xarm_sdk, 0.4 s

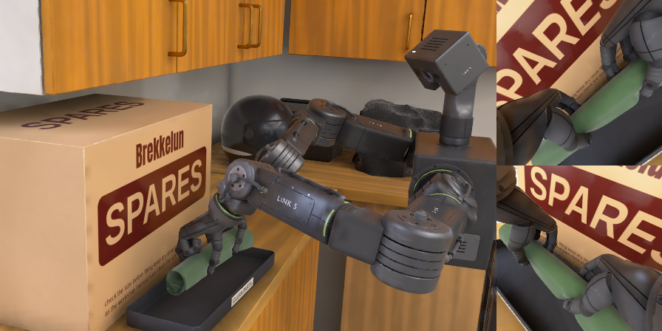R 471 269 75, -3 34 -94, 99 11 0, 28, tips 15 16 105, 20 59 106, 5 55 105, -8 36 47, -18 35 43. L 482 370 73, 0 0 -100, -99 12 0, 24, tips 12 -19 104, 21 -56 106, 6 -56 106, -8 -36 47, -18 -35 42. Base. Camera 136 1310 515, 26 -93 -25, -96 -28 4
right.set_servo_cartesian([471.0, 268.5, 75.0, 179.9, -19.9, 96.2])
right.set_gripper_position(294)
right.move_thumb(15.2, 16.4, 104.9)
right.move_index(19.7, 59.3, 106.3)
right.move_middle(4.9, 54.6, 105.2)
right.move_ring(-8.5, 36.3, 47.2)
right.move_little(-18.3, 34.6, 43.1)
left.set_servo_cartesian([482.2, 369.7, 73.4, -179.9, 0.2, -96.7])
left.set_gripper_position(255)
left.move_thumb(11.7, -19.0, 104.2)
left.move_index(20.7, -55.7, 106.0)
left.move_middle(5.6, -56.0, 105.8)
left.move_ring(-8.1, -35.6, 47.1)
left.move_little(-18.3, -34.8, 42.5)
base.move(0.0, 0.0, 0.0)

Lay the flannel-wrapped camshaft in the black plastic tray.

right.set_servo_cartesian([474.5, 266.2, 37.1, 180.0, -20.4, 97.4])
right.set_gripper_position(138)
right.move_thumb(15.2, 42.6, 97.8)
right.move_index(18.7, 44.3, 102.3)
right.move_middle(4.7, 44.7, 101.1)
right.move_ring(-8.5, 36.4, 47.5)
right.move_little(-17.7, 33.9, 43.9)
left.set_servo_cartesian([484.6, 367.1, 34.7, -180.0, 0.2, -95.7])
left.set_gripper_position(101)
left.move_thumb(14.5, -38.7, 99.3)
left.move_index(19.0, -44.7, 103.0)
left.move_middle(4.6, -45.9, 102.0)
left.move_ring(-8.2, -35.0, 47.0)
left.move_little(-17.8, -34.0, 43.0)
base.move(0.0, -0.1, 0.0)
